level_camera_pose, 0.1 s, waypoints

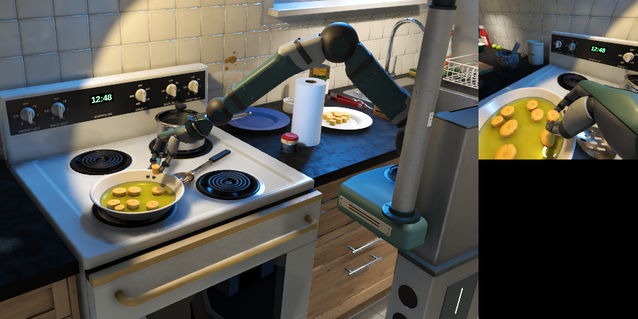R -205 621 1281, -39 82 -41, -71 1 70, 10, tips 15 29 124, 15 63 126, 7 44 65. Base. Camera 725, 2 42 91, 100 -4 0
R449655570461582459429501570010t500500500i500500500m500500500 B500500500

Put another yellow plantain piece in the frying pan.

R448656569461582459429501570000t501509498i501492498
